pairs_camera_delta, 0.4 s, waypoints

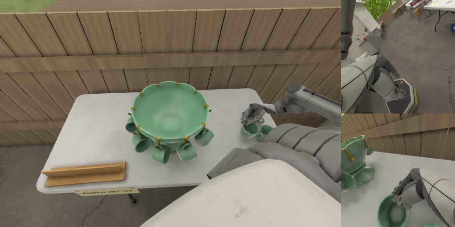R 377 44 784, -58 77 26, -40 -56 73, 0, tips 17 42 134, 26 54 136, 6 59 134, -11 45 62. L -501 175 340, 0 63 77, -28 -74 61, 21, tips 14 -25 134, 16 -76 135, 7 -47 80, -11 -43 71. Base. Head -38 50. Camera 727, 0 -64 -77

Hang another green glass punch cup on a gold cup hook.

R: position x=-12 y=-36 z=-27 rotation rx=-7.9 ry=+4.3 rz=-0.3 grip=+1 thumb thumb_x=+1 thumb_y=+17 thumb_z=-6 index index_x=-3 index_y=-10 index_z=-4 middle middle_x=+1 middle_y=-6 middle_z=-3 ring ring_x=+0 ring_y=+1 ring_z=-2 | L: position x=+0 y=+0 z=+0 grip=-1 thumb thumb_x=+0 thumb_y=+1 thumb_z=+0 index index_x=+0 index_y=+0 index_z=+0 middle middle_x=+0 middle_y=+0 middle_z=+0 ring ring_x=+0 ring_y=+0 ring_z=+0 | base forward=+0 left=+0 turn_left=+0.0
